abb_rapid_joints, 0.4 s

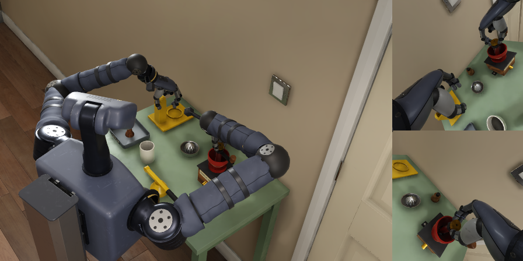R joints 114 26 -115 107 68 -63 87, 558 -60 203, 0 0 -100, 100 3 0, 21, tips 16 29 124, 24 64 126, 6 65 125, -10 43 56, -22 42 51. L joints 72 50 -52 109 72 -81 20, 551 185 258, 0 0 -100, -85 53 0, 40, tips 14 -19 124, 23 -74 125, 6 -74 125, -10 -41 66, -21 -40 59. Torso joints 677. Base. Camera -521 -722 1449, 59 42 -68, 62 -78 5
T_ROB_R: MoveAbsJ [114.2,26.5,-115.4,107.4,68.1,-63.4,87.0], vmax, fine, tool0;
T_ROB_R: g_MoveTo 20.7;
T_ROB_R: Set_thumb [15.7,28.7,124.4];
T_ROB_R: Set_index [24.4,63.6,125.5];
T_ROB_R: Set_middle [6.4,65.2,125.1];
T_ROB_R: Set_ring [-10.0,43.1,55.6];
T_ROB_R: Set_little [-21.9,41.8,50.8];
T_ROB_L: MoveAbsJ [71.8,49.9,-52.3,108.5,72.5,-80.9,20.1], vmax, fine, tool0;
T_ROB_L: g_MoveTo 40.3;
T_ROB_L: Set_thumb [14.5,-18.9,124.3];
T_ROB_L: Set_index [23.3,-74.1,125.3];
T_ROB_L: Set_middle [6.2,-74.3,125.1];
T_ROB_L: Set_ring [-10.2,-40.7,66.1];
T_ROB_L: Set_little [-21.2,-39.5,59.2];
Set_torso [677.1];
Set_base [0.0,0.0,0.0];

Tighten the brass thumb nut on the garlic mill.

T_ROB_R: MoveAbsJ [112.6,10.4,-114.4,92.0,82.6,-92.8,127.6], vmax, fine, tool0;
T_ROB_R: g_MoveTo 6.0;
T_ROB_R: Set_thumb [16.5,44.2,119.2];
T_ROB_R: Set_index [22.4,55.6,122.5];
T_ROB_R: Set_middle [5.9,57.9,122.0];
T_ROB_R: Set_ring [-10.1,43.4,55.4];
T_ROB_R: Set_little [-21.5,41.8,50.8];
T_ROB_L: MoveAbsJ [72.1,49.8,-52.3,108.5,72.6,-81.2,20.2], vmax, fine, tool0;
T_ROB_L: g_MoveTo 40.4;
T_ROB_L: Set_thumb [14.6,-18.4,124.4];
T_ROB_L: Set_index [23.1,-74.0,125.3];
T_ROB_L: Set_ring [-10.3,-40.6,66.2];
T_ROB_L: Set_little [-20.8,-39.5,59.2];
Set_torso [674.9];
Set_base [-0.1,0.0,0.0];
